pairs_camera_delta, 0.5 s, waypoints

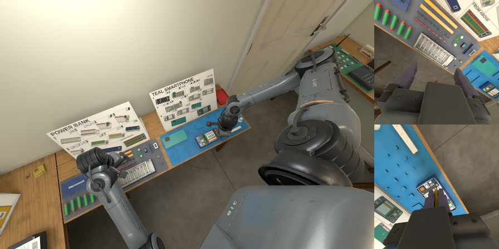R 204 59 860, 0 40 91, 7 91 -40, 12. L -317 204 654, 0 41 91, 62 -72 32, 94. Base. Head -52 66. Camera 902, 0 -41 -91

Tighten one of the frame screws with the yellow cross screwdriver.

R: position x=+0 y=+2 z=+3 rotation rx=+0.0 ry=+0.3 rz=+0.6 grip=-4 | L: position x=+0 y=+0 z=+0 | base forward=+0 left=+0 turn_left=+0.0
